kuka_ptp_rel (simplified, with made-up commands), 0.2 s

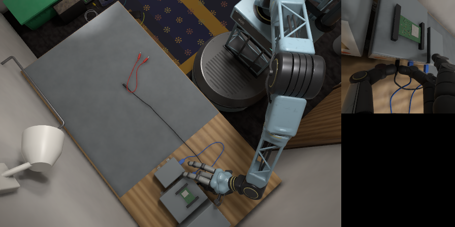R joints -32 58 9 86 111 -52 -10, 790 351 48, 50 -42 -76, 2 -87 50, 3, tips 0 -16 161, 30 95 176, 0 10 160, -30 95 176. Torso joints 474. Camera 831 187 1207, -13 -14 -98, -74 67 0

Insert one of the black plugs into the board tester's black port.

PTP_REL {A1 0.07, A2 0.05, A3 0.01, A4 -0.10, A5 0.01, A6 0.01, A7 -0.10}
GRIP(0.0)
